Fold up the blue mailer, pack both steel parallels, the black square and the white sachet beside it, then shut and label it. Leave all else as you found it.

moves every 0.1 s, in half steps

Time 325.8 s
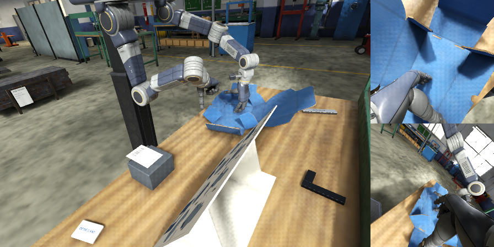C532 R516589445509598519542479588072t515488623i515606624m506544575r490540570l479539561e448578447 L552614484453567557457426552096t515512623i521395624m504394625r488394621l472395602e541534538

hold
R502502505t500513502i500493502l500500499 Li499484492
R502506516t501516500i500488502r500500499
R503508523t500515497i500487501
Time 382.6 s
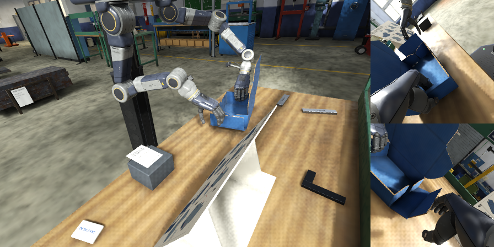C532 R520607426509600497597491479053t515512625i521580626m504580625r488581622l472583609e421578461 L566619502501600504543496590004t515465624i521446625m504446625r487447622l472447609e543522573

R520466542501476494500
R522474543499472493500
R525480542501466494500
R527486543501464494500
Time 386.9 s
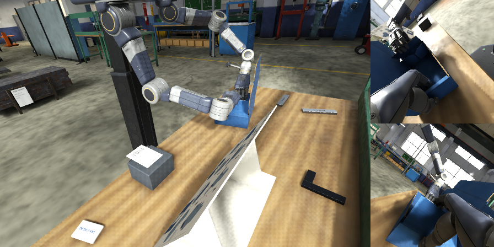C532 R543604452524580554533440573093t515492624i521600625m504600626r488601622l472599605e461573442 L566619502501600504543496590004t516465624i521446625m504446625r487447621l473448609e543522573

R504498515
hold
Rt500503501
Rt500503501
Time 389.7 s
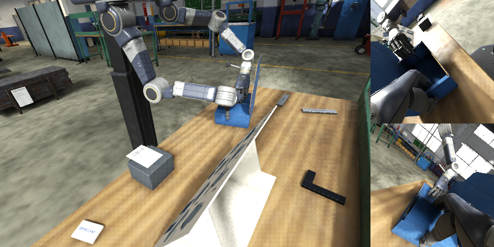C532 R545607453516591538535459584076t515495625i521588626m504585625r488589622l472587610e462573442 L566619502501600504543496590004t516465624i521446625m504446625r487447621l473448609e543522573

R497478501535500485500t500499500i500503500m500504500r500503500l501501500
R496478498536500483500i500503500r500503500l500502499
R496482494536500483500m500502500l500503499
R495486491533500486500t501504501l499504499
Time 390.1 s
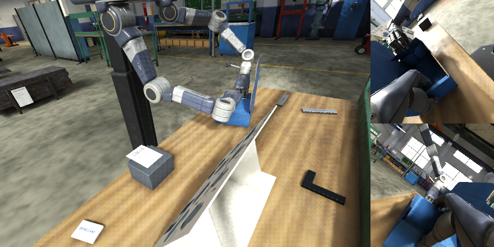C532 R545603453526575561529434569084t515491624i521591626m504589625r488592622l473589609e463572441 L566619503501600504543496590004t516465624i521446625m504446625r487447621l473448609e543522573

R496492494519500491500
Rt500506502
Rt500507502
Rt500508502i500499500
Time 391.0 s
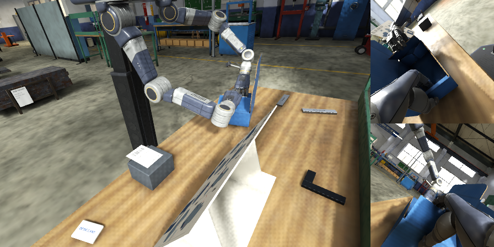C532 R545602453528571565527429565091t515491624i521598626m504596625r488598622l473593608e464572440 L566619503501600504543496590004t516465624i521446625m504446625r487447621l473448609e543522573

R499494506505500498500t500491495i500508498m500511500r500508499l500507497
R500492504t501493496i500503499m500501500l499506497
R498494504503500499500t501496498l499507497
Rl499506497
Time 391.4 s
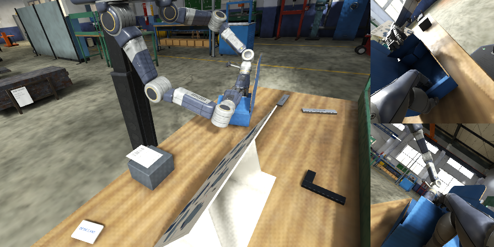C532 R545601454528569567527427563096t515480618i521605625m504606625r487606621l473599605e464572441 L566619503501600504543496590004t516465624i521446625m504446625r487447621l473448609e543522573

hold
Rt501501501
Rt501502501
hold
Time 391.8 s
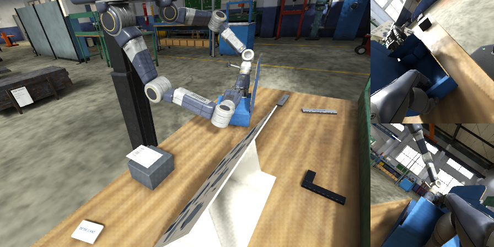C532 R545601454528568567527427563096t515479618i521605625m504606625r487606621l472604602e464572441 L566619503501600504543496590004t516465624i521446625m504446625r487447621l473448609e543522573

Rt501503502
Rt501504502
Lt500478492
hold
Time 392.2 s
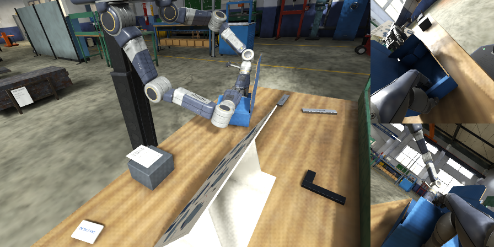C532 R545601454528569567527427563096t515481619i521605625m504606625r487606621l472604602e464572441 L566619503501600504543496590004t516465624i521446625m504446625r487448621l473448609e543522573

Rt501503501
Lt501477491
hold
Rt501502501
hold
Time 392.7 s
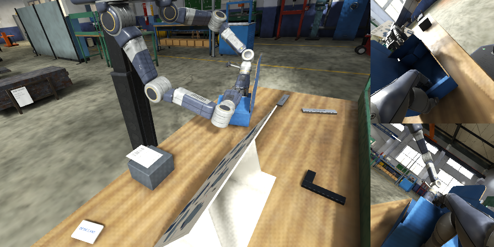C532 R545601454528569567527427563096t515482620i521605625m504606625r487606621l472604602e464572441 L566619503501600504543496590004t516465624i521446625m504446625r487448621l473449609e543522573

hold
Rt501502501
hold
hold
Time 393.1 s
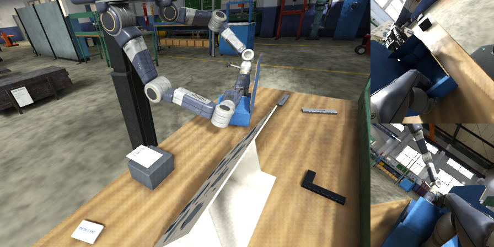C532 R545601454528569567527427563096t515482620i521605625m504606625r487606621l472604602e464572441 L566619503501600504543496590004t516465624i521446625m504446625r487448621l473449609e543522573

hold
hold
hold
hold
Rt501501500
hold
hold
hold
hold
Rt500501501
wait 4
R497498492511500496500i500493501m500491501r500490500l500494503
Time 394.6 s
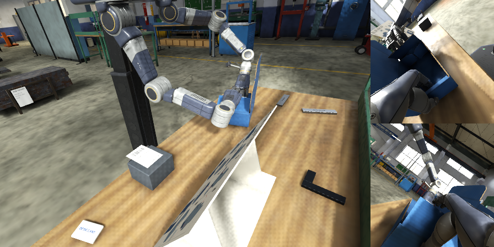C532 R545601454528569567527427563096t515481620i521605625m504606625r487606621l472604602e464572441 L566619502501600504543496590004t516465624i521446625m504446625r487448621l473448609e543522573

R495498482522498490500i500490501m500487501r500487500l500491505
R495500482525500489500i500487500m500488500r500487500l500494503
R497500492519500491500i500489500m500489500r500487500
R496502498511500494500i500489500m500488500r500488500l500492503
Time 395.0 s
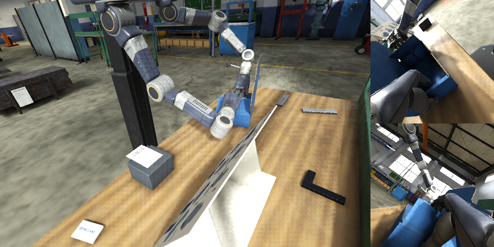C532 R545600451532556576522417552095t516481620i521591625m504592626r488592621l472596606e468569437 L566619502501600504543496590004t516465624i521446625m504446625r487448621l473449609e543522573

R498504499t499504501i500501500m500501500r500497500
R498504499t499509503i500501500m500503499
R496504498
R496504498t500509503i500497500m500499500r500499500l500497500
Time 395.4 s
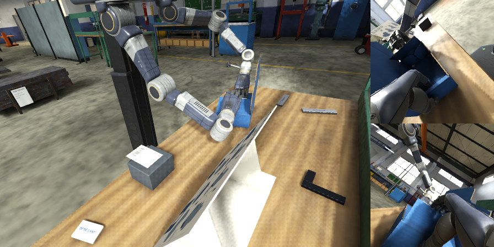C532 R544601450533553578520415549087t515487622i521588626m504589625r488586621l472589609e469568436 L566619502501600504543496590004t516465624i521446625m504446625r487448621l473448609e543522573

R496504498
R496504498t500510504i500492500m500493500l500495500
R496504498t500510503r500499500l500494500
Rm500495500
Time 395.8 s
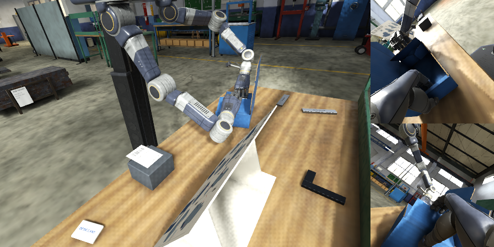C532 R544602450533553578520415549073t515494625i521580626m504583625r488585621l472582610e469568435 L566619502501600504543496590004t516465624i521446625m504446625r487448621l473448609e543522573

Ri500498500m500497500r500499500l500497500
R499500502t500505501i500498500l500498500
Rt500505501i500498500m500498500r500499500l500498500 Lt500477491i499508497l501501500
Ri500498500m500498500l500498500
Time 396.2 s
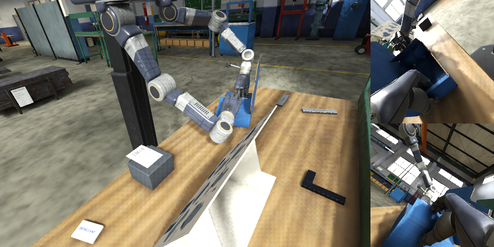C532 R544603450533553578520415549066t515498626i521578626m504580625r488584621l472578609e470568435 L566619502501600504543496590004t516465624i521446625m504446625r487448621l473449609e543522573

Rr500499500 L497498501
R497498501t500504500i500498499m500499500l500499500
Rt500504500m500499500r500499500l500499500 L498500499
Rm500499500
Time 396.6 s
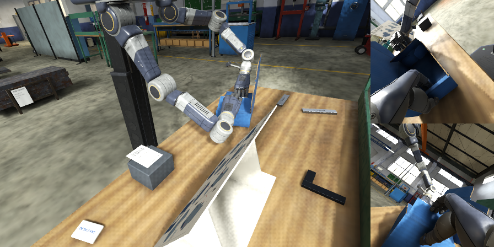C532 R544603450533553578520415549062t515500626i521575625m504579625r488583621l472577609e470568435 L566619503501600504543496590004t516465624i521446625m504446625r487448621l473449609e543522574

Rt500504500i500499500m500498500r500499500l500498500
hold
hold
R497500501t501504500i500499500m500499500r500499500l500499500
R497502501i500499500m500499500l500499500 L497502497
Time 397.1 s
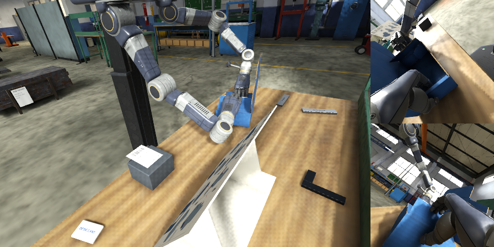C532 R544603450533553578520415549059t514502625i521574625m504577625r488582621l472575609e470568435 L566619503501600504543496590004t516465624i521446625m504446625r487448621l473449609e543522574

R497504501497500503500t501504500i500499500m500499500l500499500 L497504497
R499504502491500505500t501504500i500498500m500498500r500499500l500498500 L497504497498500499500
R500506504483500508500t501504500l500498500
R501508507474500510500t500505500i500498500m500498500l500498500
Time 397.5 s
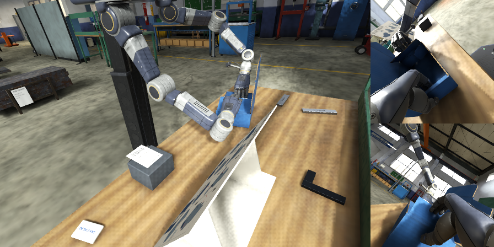C532 R544605450531560574523420555054t515504625i521572625m504575625r488581621l473573609e468569436 L566619502501600503543497590004t516465624i521446625m504446625r487448621l473449609e543522574

R502506510468500512500i500498500m500498500r500499500l500498500
R502508510467500516500t500504500i500497500m500497500l500497500
R502508510465500515500t500505500i500497500m500497500l500497500
R504508511466500513500i500497500m500497500l500497500
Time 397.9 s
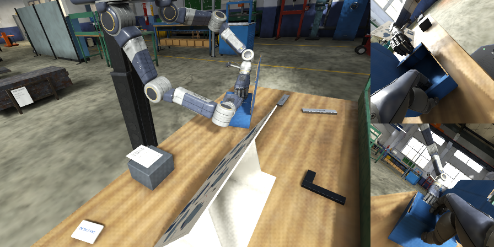C532 R545607451523580555531440574048t515508625i520569625m504572625r488580621l473570609e464572440 L566619502501600503543497590004t516465624i521446625m504446625r487448621l473449609e543522573

R503510512467500514500t500505500i500496500m500496500r500499500l500496500
R503510512467500514500t500505500i500496500m500496500l500496500
R503512512465500515500t500506499i500495499m500495499l500496500
R501514512466500513500t500505500i500497500m500496500l500496500
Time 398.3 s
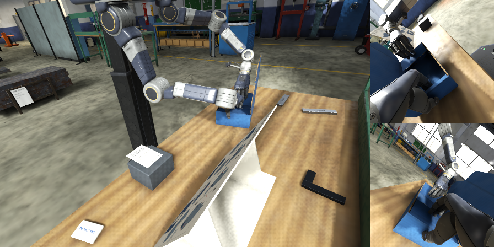C532 R545610453513594532536465587041t515510625i520565625m504567625r488579621l473565609e463572442 L566619502501600503543497590004t516465624i521446625m504446625r487448621l473449609e543522573

R501510507478500510500t500503499i500499500m500498500
R500506504t500501500
Rm500501500
R497502501500500500500t501501500i500501500
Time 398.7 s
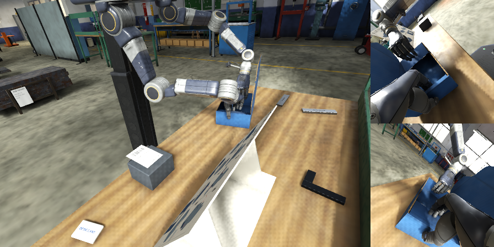C532 R546611453509597522537476590040t515510624i520564625m504565625r488579621l473563609e463572442 L566619502501600503543497590004t516465624i521446625m504446625r487448621l473449609e543522573

R497502501t501501500
hold
Lt499477491r501503499l499501499
R498512495489498504500t501509500i500497500m500499501r500499500
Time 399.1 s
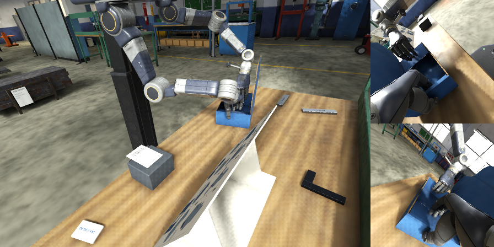C532 R545611453509597522537476590041t515509624i520564625m504566625r488579621l473562609e463573442 L566619502501600503543497590004t516465624i521446625m504446625r488448621l473449609e543522573

R500526489475496511500
R500534489467498514500t500505500m500498500
R501534494465500515500
R498526495474500510500 Ll502501500
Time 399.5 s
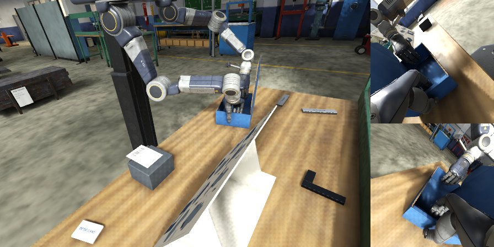C532 R545618451499600498537502593033t515516624i521563625m504565625r488578621l473562609e465571442 L566619502501600503543497590004t516465624i521446625m504446625r488448621l472449609e543522573

R496518494487500505500t500506499i500493499m500494499r500499500l500495500
R494510493
Ri500494500m500495500l500495500
R497502497501500498500t500503500i500495499m500496500l500497500
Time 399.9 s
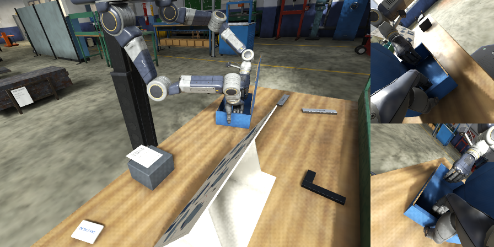C532 R545620450498600494537506593024t516521624i521560625m504561625r488578621l473557609e466571442 L566619502501600503543497590004t516465624i521446625m504446625r488447621l473449609e543522573

R497502497t500503500i500494499r500499500
Rt500504499
R498500499t500506499 L498498499
Rt500507499i500494498m500497499r500499500
Rt500511499i500492498m500494499l500499500 L498500499
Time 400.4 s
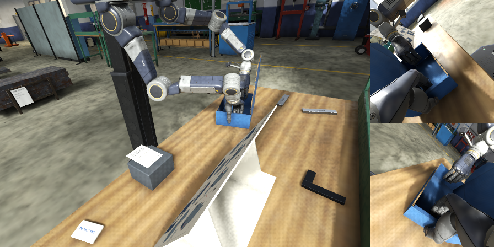C532 R545620450498600495537506593023t516521624i521558625m504559625r488577621l473556609e466571442 L566619502501600503543497590004t516465624i521445625m504446625r488447621l473449609e543522573

Rt501513498i500490498m500493499r500498500l500497500
Rt501514497i499490497m501493498
R495502496t501515496i499490496r500498500 Lt501469486i499514494m500508496r501505497
R493506490503500499500t501517496i499489496r500498500 L499502502t502465483i499516493m500509496r501506497l500502499
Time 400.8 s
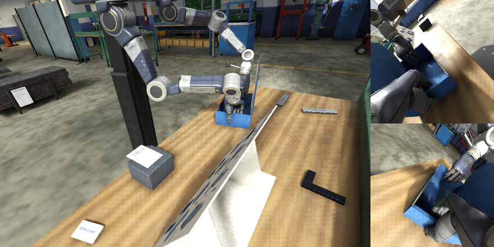C532 R545619450498600495537505593021t516521624i521557626m504558626r488575621l473553610e465571442 L566619502501600503543497590004t516465624i521445625m504446625r488447621l473449609e543522573

R492506488t501518496m500493497r500498500 L498504504t503464482i498518492m501511495
R491504485503500499500 Lr500505497l501502499
R493504486503500499500t501517496i499487495m500492496r500498500
R492502488502502501500t501517495i499485494m500490495r500497500l501498499
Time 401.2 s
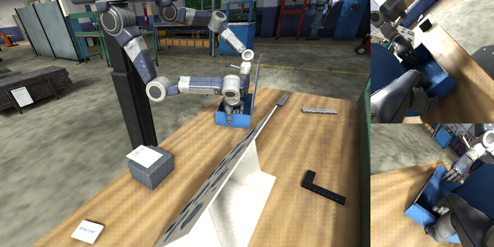C532 R545619449500600498536502593019t516524624i521559626m504559626r488572621l472554610e465572442 L566619502501600502543497590003t516464624i522445626m505446626r487447621l473449609e543522573

R494502489502502501500
Rt502519495i499483494m501489495r500497499
R495502491
Rt502521494i498482493m501488495r500498500
hold
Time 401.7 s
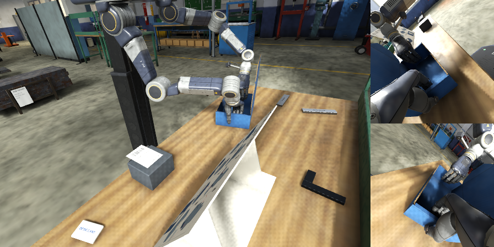C532 R545619449500600499537501593019t516525624i520559626m504559626r488568621l473554609e465572442 L566619502501600502543498590003t516463624i522445626m505446626r487447621l473449609e543522573

Rt502523493i499481492r500498500
hold
Rt503525492i499479491m501487494r500497500
hold
Rt503527491m500486493r500498500
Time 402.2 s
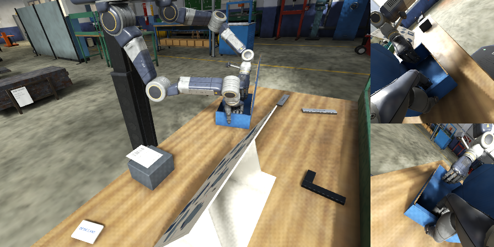C532 R544619449499600499536501593018t515525624i516558626m504559626r488565621l472553609e465572442 L566619502501600502543498590003t516463624i522445626m505446626r487447621l473449609e543523573

Rt503528490i504478491r500497499
R496500489505502498500
R495492487519502493500t504530489i503477490m502485493r500498500l501498499
R495490487522502490500
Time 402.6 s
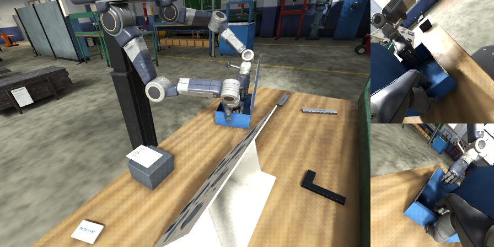C532 R544619448503600508536492593017t516526623i521558626m503558626r488562620l473555610e465572441 L566619501501600502544498590003t516464624i522445626m505446626r487447621l473449609e543523573

R496492489514502493500t502530489i500476489r500498500l500497499
hold
Rt502531488i498474489m501483493r500498500l500496499
Rt502526489i500480492m501489496r500498500l500496499
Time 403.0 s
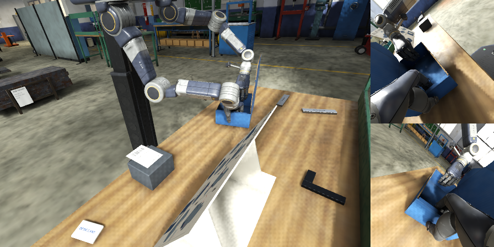C532 R544618447504599512536488592003t516532622i520550625m504551624r488560620l472553609e464572441 L566619502501600503543497590003t516464624i522445626m505446626r487447621l473449609e543522574

Rt503527489i499478491m501489496r500498500
Lt502465482i497519491m500512494r501504498l502502499
Rt502529488m499489495r500498500l501496499
hold
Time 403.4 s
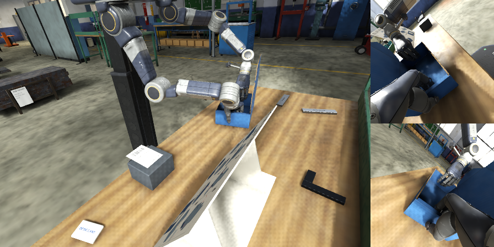C532 R544618448504599512536488592003t517531623i521549625m506550625r488558620l472551609e464572441 L566619501501600502543497590003t517464624i528446625m505447625r488447620l475449608e543522573

R498500499493500501500t501526490i498482492m498491495 Lt500468485m500510495r501503499l500501499
R499508497482500505500t501523492i498484493r500499500 L497504503t499470487
R499516497476502509500t500521492i498485493m500492495l501497499 Lt499472488i491517492m500509496r500502499
R500518496472502509500t501520493i499486494m502493496l502498499 Lt499473489m500508496l501500500
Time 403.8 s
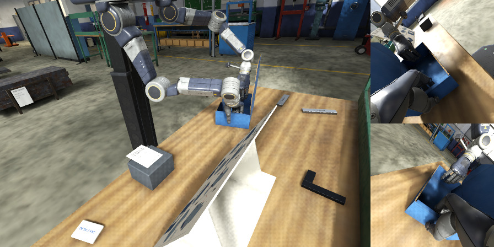C532 R544620448500600499537501593003t516530623i522548625m504549625r488557620l473549609e465572441 L566619501502600502542497591003t517465625i528446625m504447625r488447620l474449608e543522573

R499522493476502509500t500520493i499487494 L498504504t499474489i491516493
Rt499519494i496489495m500494497 Lt499475490l500499500
R493518490t500520493l499501501 Li495514494
Ri500487494 Lt501477491i502510497
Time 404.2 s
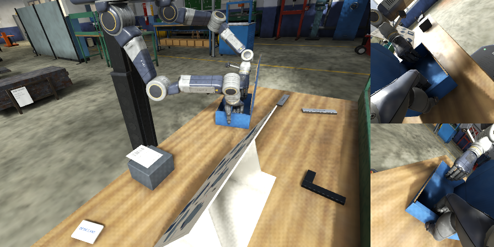C532 R544620448497600491537509592004t517531623i525549625m504550625r488556620l473550609e466571442 L565619502501600502543497590003t515464624i519445626m503446626r488447621l475447608e543523573

R495516491499500502500t500518494 Lr501502499
R493516492i495486493l500499500 Li501511495l499499500
Lt500478491i500512495m502509495
R499500497500500500500i497486494 L499500497500500500500r500501500l498498501
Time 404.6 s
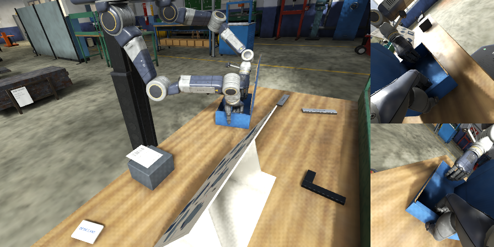C532 R544621448497600491537510593004t516531623i521550625m504550625r488556620l473550609e466571442 L566619502501600502543497590004t516464624i521445626m503446626r488446621l474447608e543523573

Ri499487494
hold
hold
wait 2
R498498499 L498498499
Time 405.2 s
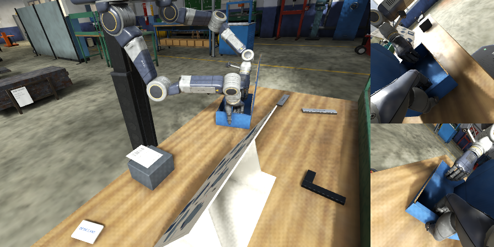C532 R545620447497600491537510593004t516530623i522549625m504550625r488556620l473549609e466571442 L566619501501600502543497590004t517464624i521445626m504446625r488446621l473445609e543522573

hold
Lt498478492i499513495r500502499l500501500
hold
Rt501513497i499492497m500496498 Lt498485495i499508497m500506497
Rt500503499i500498499m500499499 Lt500496499i500502500m500501500r501500500l500499500
Rt500499500i500501500m500501500r500501500l500501500 Lt500501500i500499500m500499500r500499500l500498500
R497500501t500498500i500502500m500502500r500503500l499502500 Lt500502500i500498500m500498500r500497500l500497500
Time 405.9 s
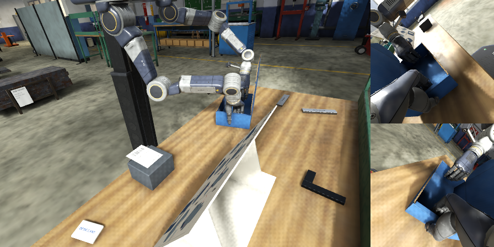C532 R545620447497600491537510593007t516529623i522551625m504551625r488557620l473550609e466571442 L566618501501600502543497590006t517465625i521444626m504445626r488446621l473445609e543522573

Rt500497500i500503500m500503500r500504500l500504500 L497500501t500503499i500497499m500497499r500496500l500496500
Rt500495500i500507500m500507500r500506500l500506500 Lt500505499i500494499m500493499r500494500l500493500
Rt500488500i499518500m500517500r500511501l499521500 Lt499512500i500485499m500487500r500491500l500488500
Rt499486501i499519500m500520500r500516501l498523500 Lt499519500i500480500m500481500r500481501l499484501
